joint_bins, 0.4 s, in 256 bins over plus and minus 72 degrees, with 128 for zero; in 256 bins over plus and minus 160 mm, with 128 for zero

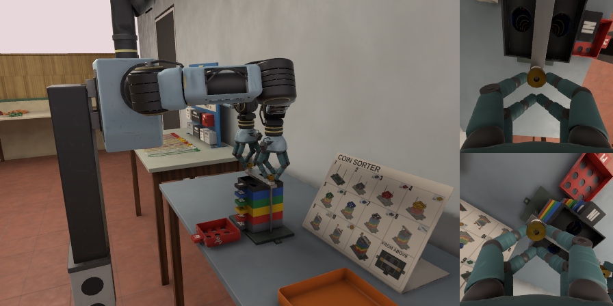R joints 94 24 -110 90 -86 72 119, 484 -72 224, 0 0 -100, -59 81 0, 22, tips 19 -19 131, 19 19 131, -19 6 127, -19 -6 127. L joints 87 32 -100 97 -94 78 -108, 468 96 224, 0 -1 -100, -99 -11 0, 23, tips 19 19 130, 19 -19 131, -19 -6 127, -19 7 127. Torso joints 878. Base. Camera -63 -978 567, 38 89 -25, 92 -40 -2

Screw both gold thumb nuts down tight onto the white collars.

128 131 127 129 128 127 183 16 128 120 131 128 141 134 128 131 129 128 125 129 130 125 125 123 129 126 70 19 128 136 130 128 116 132 128 125 129 128 132 129 130 128 128 128
